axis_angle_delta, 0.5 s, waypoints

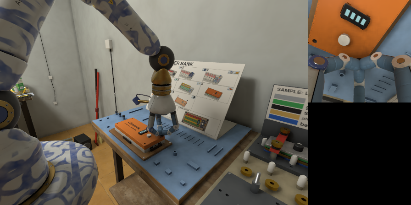R 449 25 908, 1 0 -100, 99 16 1, 0, tips 0 -6 131, 7 4 131, -7 3 131. Base. Camera 197 -349 1184, 48 81 -33, 86 -51 -1

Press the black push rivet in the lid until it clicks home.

position: -0.1 0.3 0.4; rotation: -0.12 0.95 0.27 0.3; gripper: 0.2; thumb: 0.0 0.5 -0.3; index: -1.1 -0.6 -0.7; middle: 1.0 -0.6 -0.8
base: 0.0 0.0 0.0
